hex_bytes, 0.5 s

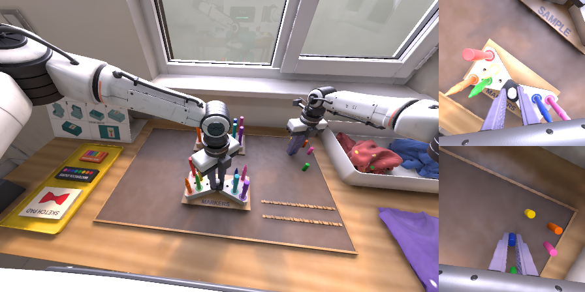R 327 494 431, 0 100 0, 99 0 15, 15. L -8 448 253, 0 100 -1, 78 0 63, 25. Base. Camera 528, 0 73 68, 100 0 0

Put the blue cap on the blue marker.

7FE7FE740800800800F24807806728800800800CE4800800800
